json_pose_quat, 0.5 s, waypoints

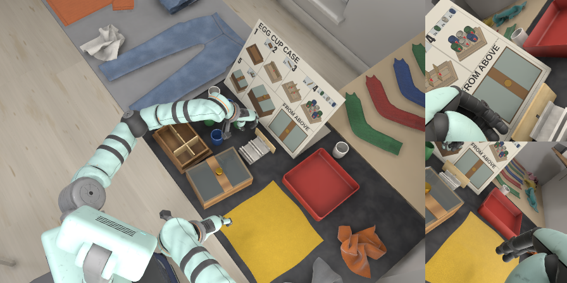R 405 9 198, 0 0 -100, 100 0 0, 81, tips 13 -10 103, 18 89 104, 3 90 105. L 687 279 118, 7 -2 -100, -99 14 -7, 17, tips 13 -24 105, 18 -54 105, 3 -54 105. Base. Camera 312 -190 1228, 20 39 -90, 89 -46 0
{"right": {"position": [0.405, 0.009, 0.198], "rotation": [0.000, -0.707, -0.707, 0.002], "gripper": 0.081, "thumb": [0.013, -0.010, 0.103], "index": [0.018, 0.089, 0.104], "middle": [0.003, 0.090, 0.105]}, "left": {"position": [0.687, 0.279, 0.118], "rotation": [0.018, -0.655, 0.755, -0.031], "gripper": 0.017, "thumb": [0.013, -0.024, 0.105], "index": [0.018, -0.054, 0.105], "middle": [0.003, -0.054, 0.105]}, "base": [0.000, 0.000, 0.000]}

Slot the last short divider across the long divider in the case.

{"right": {"rotation": [0.001, -0.707, -0.707, 0.002]}, "left": {"position": [0.735, 0.260, 0.104], "rotation": [0.026, -0.757, 0.652, -0.025]}}
